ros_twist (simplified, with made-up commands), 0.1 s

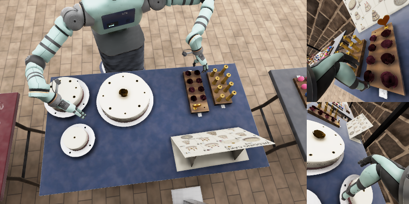R 550 -362 195, -7 11 -99, 81 59 1, 81, tips 13 -10 103, 18 89 104, 3 90 105. L 485 387 96, 0 -1 -100, -87 -50 0, 54, tips 12 -6 105, 18 -73 105, 4 -73 105. Base. Camera 991 -172 1117, -35 19 -92, 37 93 5

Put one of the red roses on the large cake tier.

right_twist: {linear: {x: 0.000, y: 0.000, z: 0.000}, angular: {x: 0.00, y: 0.00, z: 0.00}}
right_gripper: {position: 0.081}
right_thumb: {thumb_x: 0.000, thumb_y: 0.000, thumb_z: 0.000}
right_index: {index_x: 0.000, index_y: 0.000, index_z: 0.000}
right_middle: {middle_x: 0.000, middle_y: 0.000, middle_z: 0.000}
left_twist: {linear: {x: 0.009, y: 0.001, z: -0.010}, angular: {x: 0.00, y: 0.00, z: 0.00}}
left_gripper: {position: 0.054}
left_thumb: {thumb_x: 0.000, thumb_y: 0.000, thumb_z: 0.000}
left_index: {index_x: 0.000, index_y: 0.000, index_z: 0.000}
left_middle: {middle_x: 0.000, middle_y: 0.000, middle_z: 0.000}
cmd_vel: {linear: {x: 0.000, y: 0.000}, angular: {z: 0.00}}
